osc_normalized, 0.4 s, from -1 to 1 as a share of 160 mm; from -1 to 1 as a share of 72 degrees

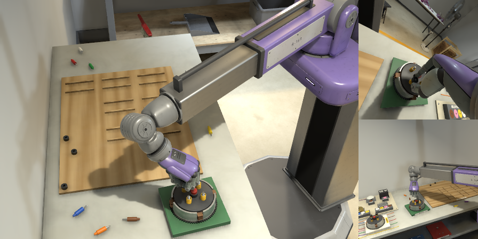R 659 251 950, 0 0 -100, -82 57 0, 4, tips 15 31 122, 16 63 122, 7 36 87, -8 32 78, -18 33 71. Base. Camera 997 916 1847, -32 -67 -67, -90 43 0

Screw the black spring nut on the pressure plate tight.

[-0.001, -0.001, -0.005, -0.001, -0.003, -0.516, 0.95, 0.000, 0.000, 0.000, 0.002, -0.029, -0.008, 0.000, 0.000, 0.000, 0.000, 0.000, 0.000, 0.000, 0.000, 0.000, 0.000, 0.000, 0.000]
